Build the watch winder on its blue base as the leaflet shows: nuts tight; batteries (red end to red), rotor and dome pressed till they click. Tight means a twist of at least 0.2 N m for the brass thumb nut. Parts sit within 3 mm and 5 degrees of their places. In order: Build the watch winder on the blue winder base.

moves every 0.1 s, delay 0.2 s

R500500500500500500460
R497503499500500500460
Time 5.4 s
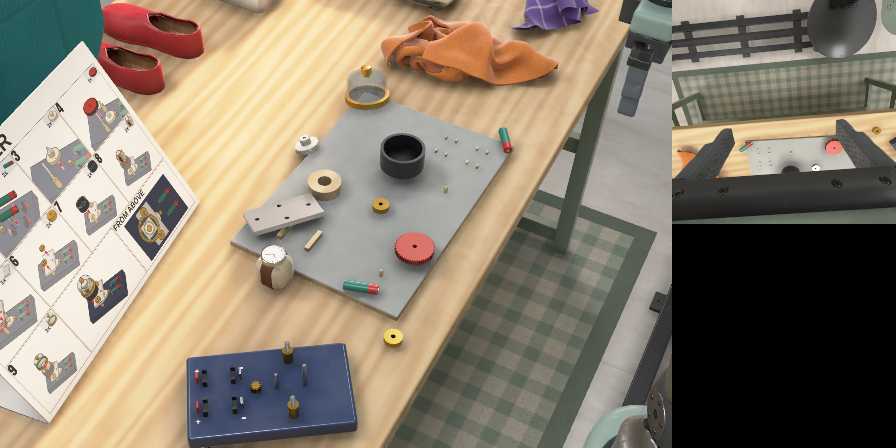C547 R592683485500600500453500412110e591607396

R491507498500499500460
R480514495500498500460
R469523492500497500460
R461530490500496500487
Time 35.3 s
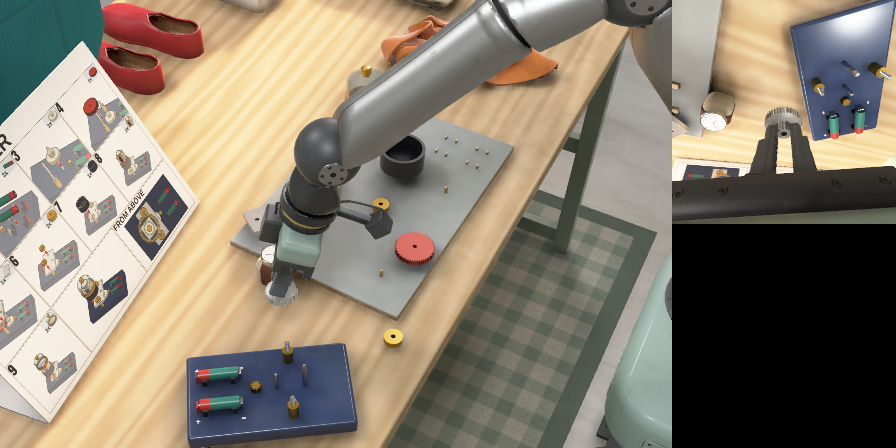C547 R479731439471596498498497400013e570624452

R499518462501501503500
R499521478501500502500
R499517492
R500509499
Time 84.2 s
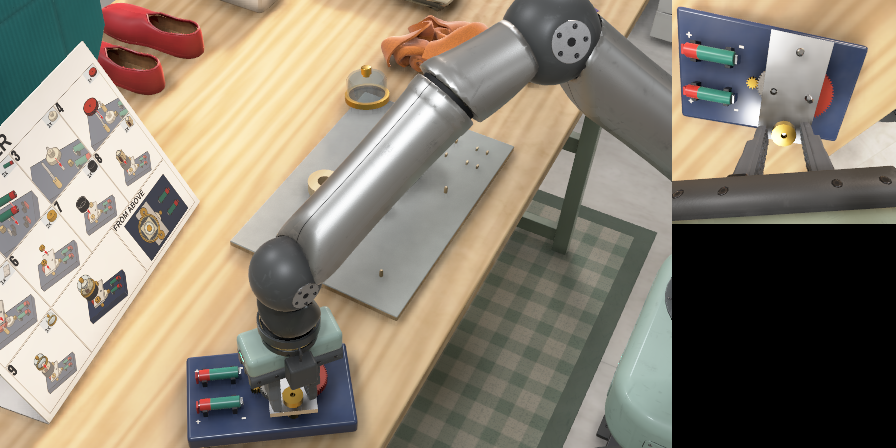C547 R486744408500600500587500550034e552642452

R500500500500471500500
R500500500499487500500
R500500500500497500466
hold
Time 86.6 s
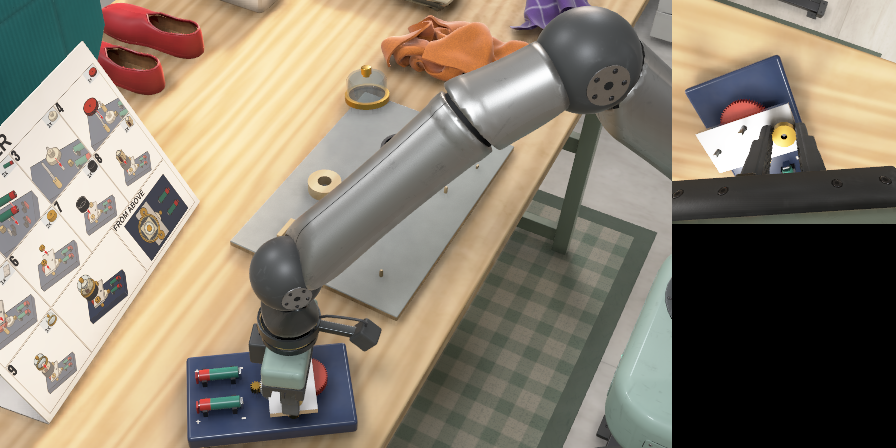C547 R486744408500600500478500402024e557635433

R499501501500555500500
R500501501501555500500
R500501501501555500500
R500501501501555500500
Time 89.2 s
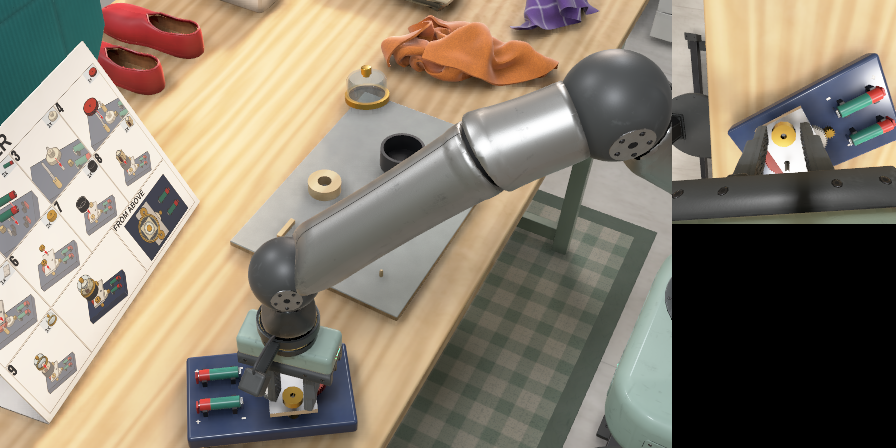C547 R486744408500600500401500516034e561636418

R500500500500445499500
R500500500500445499500
R500500500500445500500
R501500500500445500500
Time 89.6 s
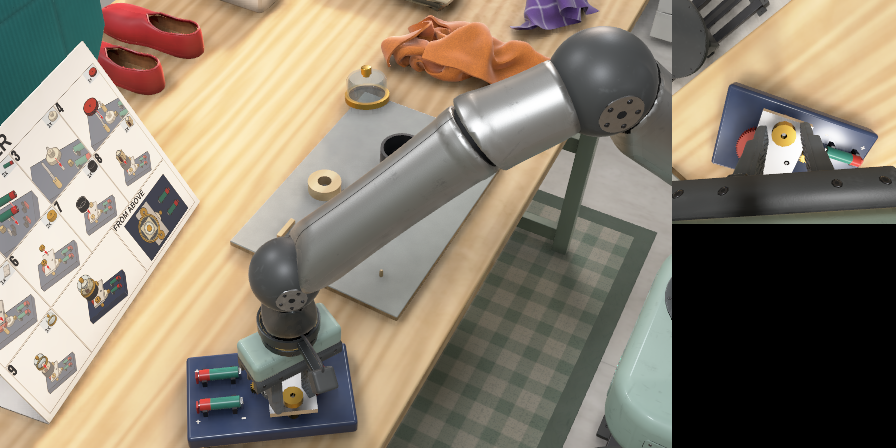C547 R486744408500600500423500437034e559635426

R500500500500445500500
R500500500500445500500
R500500500500445499500
R500500500500445499500
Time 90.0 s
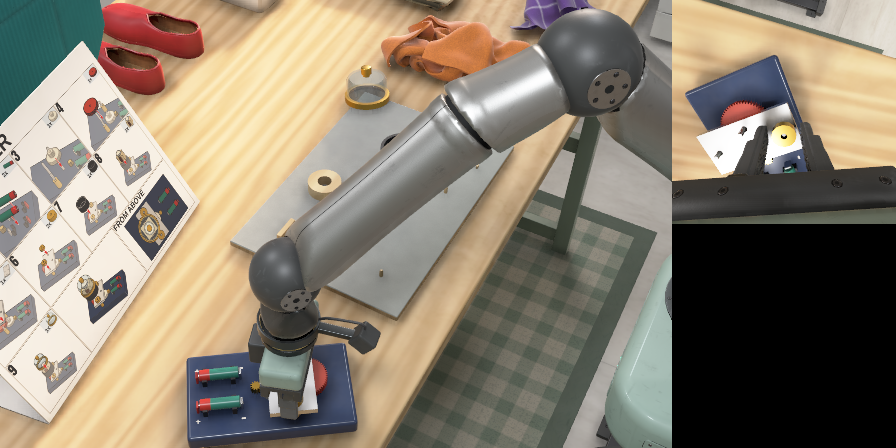C547 R486744408500600500496500400034e557635433

R500501500499444500500
R501501500499445500500
R500500500500445500500
R499500500500445500500
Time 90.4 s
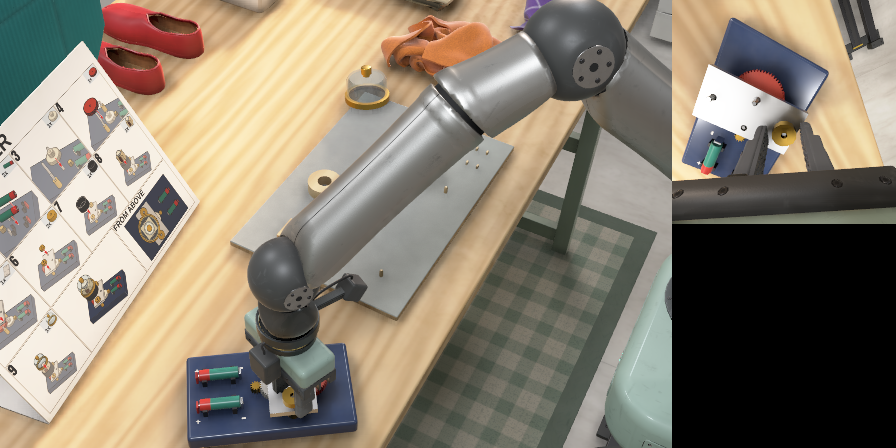C547 R486744408500600500573500432034e555637441

R500500500500445500500e495508520
R500500500500445500500
R500500500500445500500
R500500500500445500500
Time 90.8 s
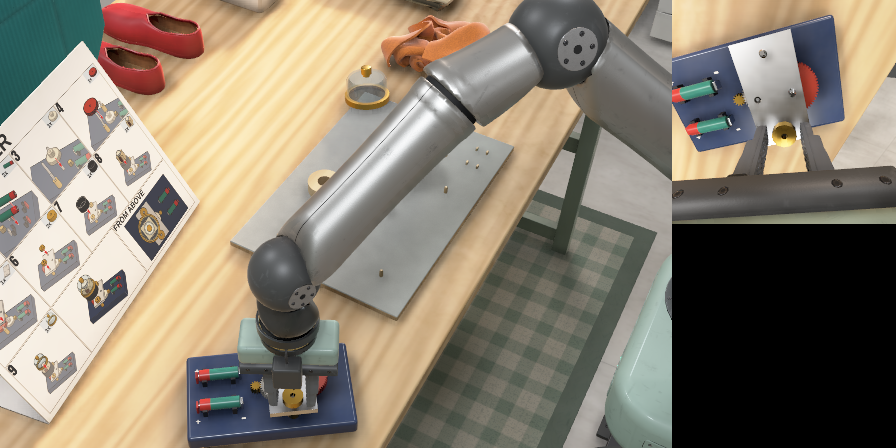C547 R486744408500600500600500510034e552640449

R500500500500449500500
R500501500500457500500
R500501500499471500500
R500500500499487500500
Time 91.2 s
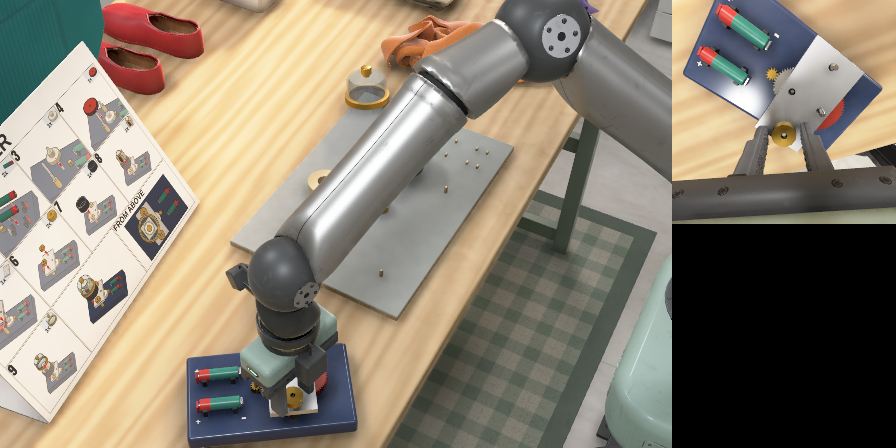C547 R486744408500600500560500580034e550644456

R500499500500497500466
hold
R500500500
hold
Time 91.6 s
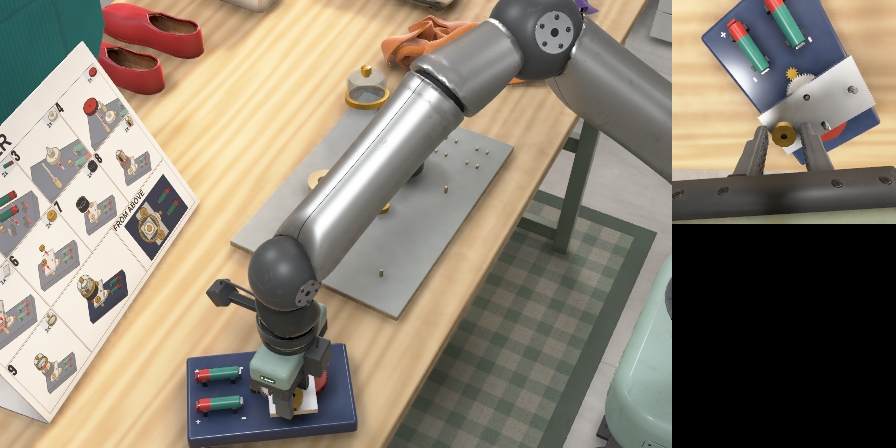C547 R486744408500600500537500593025e550645458

R500501500500509500500
R500502500500523500500
R500502500500536500500
R500502500500546500500
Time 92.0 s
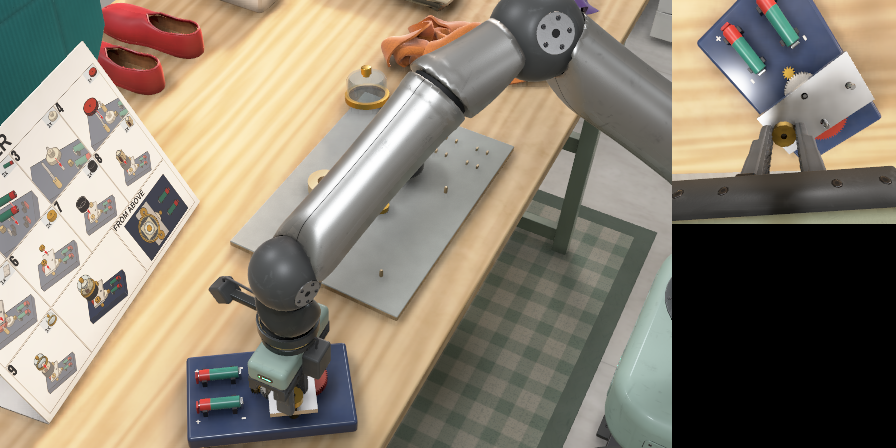C547 R486744408500600500546500589024e550645458

R500502500500552500500
R500502500500554500500
R500503500501554500500
R500503500501554500500
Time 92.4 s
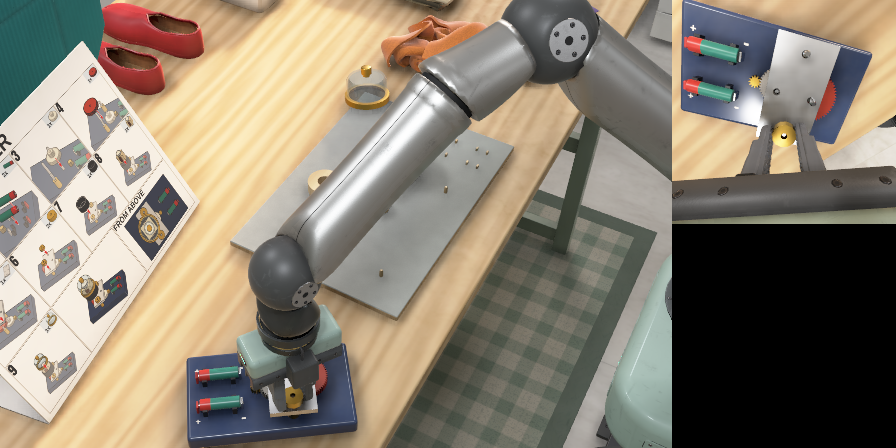C547 R486744408500600500593500537024e552641452

R500503500500554500500
R500503500500554500500
R500503500500555500500
R500503500500555500500
